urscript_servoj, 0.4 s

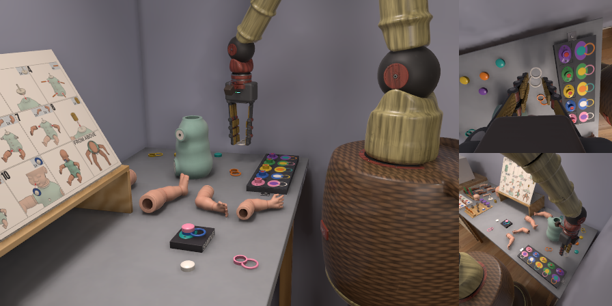R joints 48 10 36 96 -1 36 70, 378 -386 85, 0 -1 -100, -89 46 0, 31. Torso joints 245. Base. Camera 460 936 437, -3 -96 -29, -100 4 -1
servoj([0.8348, 0.1817, 0.6326, 1.6807, -0.0123, 0.6365, 1.2276])
rq_move(194)
set_torso([0.245])
set_base([0.000, 0.000, 0.0000])

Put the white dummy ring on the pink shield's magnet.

servoj([0.7549, 0.0196, 0.6607, 1.8514, -0.0433, 0.5826, 0.7908])
rq_move(205)
set_base([0.000, 0.000, -0.0001])
